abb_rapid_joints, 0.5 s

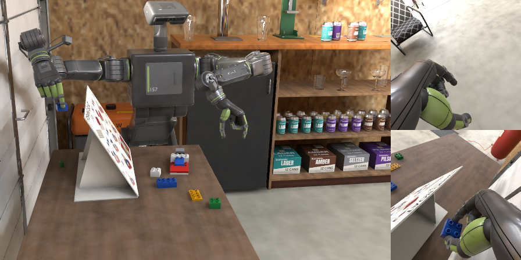R joints 101 53 -65 50 92 -85 -5, 591 -434 1003, -3 24 -97, 99 14 0, 16, tips 14 24 124, 15 65 125, 7 45 62, -10 43 56, -22 42 51. L joints 103 28 -103 99 65 -103 150, 550 164 844, 32 -9 -94, -25 -97 1, 37, tips 15 -11 125, 15 -83 125, 6 -43 74, -10 -40 66, -21 -39 59. Torso joints 244. Base. Camera 2080 -419 1382, -92 26 -31, 27 96 2
T_ROB_R: MoveAbsJ [101.1,52.9,-64.9,49.9,91.7,-85.4,-5.3], vmax, fine, tool0;
T_ROB_R: g_MoveTo 15.5;
T_ROB_R: Set_thumb [14.2,24.2,124.0];
T_ROB_R: Set_index [15.0,64.9,125.3];
T_ROB_R: Set_middle [6.7,44.7,62.4];
T_ROB_R: Set_ring [-9.9,43.1,56.2];
T_ROB_R: Set_little [-21.7,41.7,51.1];
T_ROB_L: MoveAbsJ [102.8,27.9,-102.5,99.0,64.9,-102.6,149.9], vmax, fine, tool0;
T_ROB_L: g_MoveTo 37.1;
T_ROB_L: Set_thumb [15.2,-10.9,124.5];
T_ROB_L: Set_index [15.3,-82.6,125.3];
T_ROB_L: Set_middle [6.3,-43.4,74.5];
T_ROB_L: Set_ring [-9.8,-40.2,66.4];
T_ROB_L: Set_little [-20.9,-39.4,59.1];
Set_torso [243.6];
Set_base [0.0,0.0,0.0];

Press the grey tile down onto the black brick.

T_ROB_R: MoveAbsJ [105.7,52.6,-62.8,67.4,90.1,-91.4,14.0], vmax, fine, tool0;
T_ROB_R: g_MoveTo 0.9;
T_ROB_R: Set_thumb [17.2,44.2,119.0];
T_ROB_R: Set_index [18.1,45.6,119.0];
T_ROB_R: Set_middle [6.7,44.7,62.3];
T_ROB_R: Set_ring [-10.1,43.3,56.1];
T_ROB_R: Set_little [-21.1,40.9,51.7];
T_ROB_L: MoveAbsJ [102.9,28.4,-102.7,99.0,64.7,-102.4,149.5], vmax, fine, tool0;
T_ROB_L: g_MoveTo 37.4;
T_ROB_L: Set_thumb [15.3,-10.4,124.5];
T_ROB_L: Set_index [15.2,-82.8,125.3];
T_ROB_L: Set_middle [6.3,-43.4,74.6];
T_ROB_L: Set_ring [-9.9,-40.2,66.6];
T_ROB_L: Set_little [-20.6,-39.4,59.1];
Set_base [0.1,0.1,0.0];
